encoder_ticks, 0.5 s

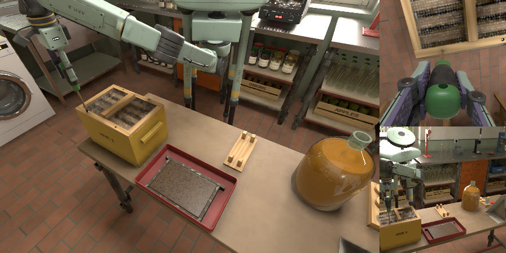R joints 22 120 78 55 70 116 -50, 557 -466 367, 0 0 -100, 58 81 0, 31. Torso joints 601. Base. Camera 1078 -5 686, -70 -9 -71, -12 99 -1
2304,3412,2935,2675,2847,3363,1483,31,601,0,0,2048

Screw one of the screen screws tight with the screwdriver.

2303,3414,2941,2670,2845,3361,2236,15,599,0,0,2048
